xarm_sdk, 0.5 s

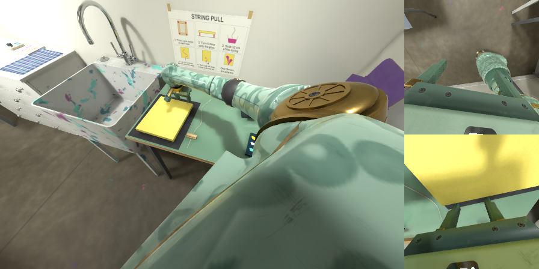R 585 -442 45, 13 -32 -94, 93 38 0, 56. L 326 378 226, 0 0 -100, 0 -100 0, 110. Base. Head -49 55. Camera 107 -54 563, 38 -43 -82, -75 -66 0
right.set_servo_cartesian([584.8, -442.3, 45.1, 179.8, 20.2, 112.0])
right.set_gripper_position(430)
left.set_servo_cartesian([326.0, 378.1, 225.6, -179.9, -0.2, 0.0])
left.set_gripper_position(850)
base.move(0.0, 0.0, 0.0)
head.move(-48.8, 55.1)

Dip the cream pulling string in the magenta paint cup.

right.set_servo_cartesian([549.3, -423.1, 118.4, 180.2, 21.6, 112.7])
left.set_servo_cartesian([325.8, 378.1, 225.7, -179.9, -0.2, 0.0])
base.move(0.0, -0.1, 0.0)
head.move(-48.7, 55.1)
